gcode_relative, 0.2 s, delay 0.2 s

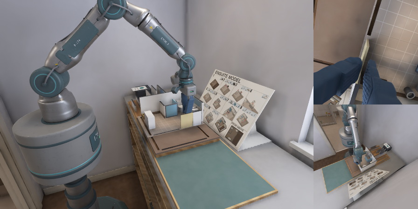R 629 18 132, 1 1 -100, -21 98 1, 8. Base. Camera 432 -831 562, 5 91 -41, 99 -9 -7

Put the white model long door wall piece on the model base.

G91 G1 X-7.3 Y18.7 Z27.3 A0.0 B-0.1 C-4.1 S22.2
